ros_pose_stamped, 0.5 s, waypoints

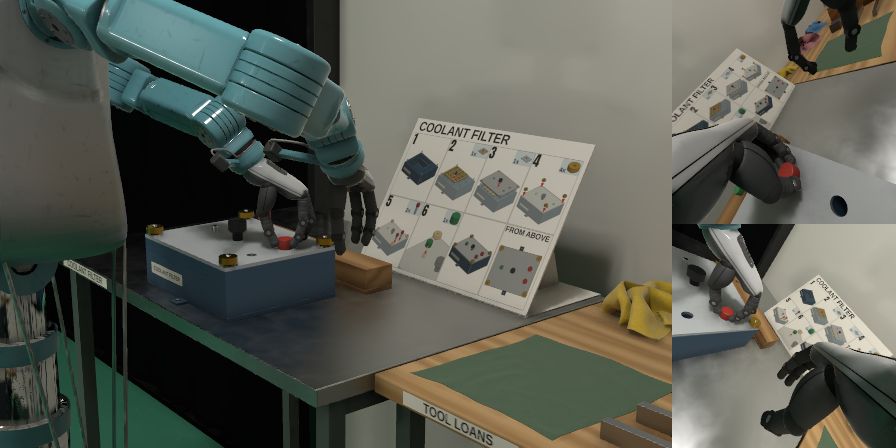R 416 -284 147, 0 0 -100, 91 41 0, 49, tips 16 15 124, 23 79 125, 6 79 125. L 430 -94 107, 0 0 -100, -86 50 0, 17, tips 15 -30 124, 24 -59 125, 6 -63 125. Base. Camera -445 -1349 511, 60 76 -24, 79 -62 0
right_pose: {position: {x: 0.4158, y: -0.2840, z: 0.1466}, orientation: {x: -0.543, y: -0.840, z: -0.001, w: 0.001}}
right_gripper: {position: 0.0486}
right_thumb: {thumb_x: 0.0156, thumb_y: 0.0153, thumb_z: 0.1242}
right_index: {index_x: 0.0234, index_y: 0.0790, index_z: 0.1253}
right_middle: {middle_x: 0.0061, middle_y: 0.0788, middle_z: 0.1253}
left_pose: {position: {x: 0.4297, y: -0.0939, z: 0.1066}, orientation: {x: 0.498, y: -0.867, z: 0.001, w: 0.001}}
left_gripper: {position: 0.0167}
left_thumb: {thumb_x: 0.0151, thumb_y: -0.0296, thumb_z: 0.1239}
left_index: {index_x: 0.0236, index_y: -0.0593, index_z: 0.1254}
left_middle: {middle_x: 0.0063, middle_y: -0.0632, middle_z: 0.1249}
base: {forward: 0.0000, left: 0.0000, turn_left: 0.000}

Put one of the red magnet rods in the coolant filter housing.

right_pose: {position: {x: 0.4157, y: -0.2839, z: 0.1469}, orientation: {x: -0.543, y: -0.840, z: -0.001, w: 0.001}}
right_gripper: {position: 0.0485}
right_thumb: {thumb_x: 0.0161, thumb_y: 0.0155, thumb_z: 0.1242}
right_index: {index_x: 0.0235, index_y: 0.0792, index_z: 0.1253}
right_middle: {middle_x: 0.0061, middle_y: 0.0789, middle_z: 0.1253}
left_pose: {position: {x: 0.4289, y: -0.0934, z: 0.1101}, orientation: {x: 0.498, y: -0.867, z: 0.000, w: 0.001}}
left_gripper: {position: 0.0018}
left_thumb: {thumb_x: 0.0169, thumb_y: -0.0458, thumb_z: 0.1190}
left_index: {index_x: 0.0221, index_y: -0.0525, index_z: 0.1232}
left_middle: {middle_x: 0.0061, middle_y: -0.0534, middle_z: 0.1211}
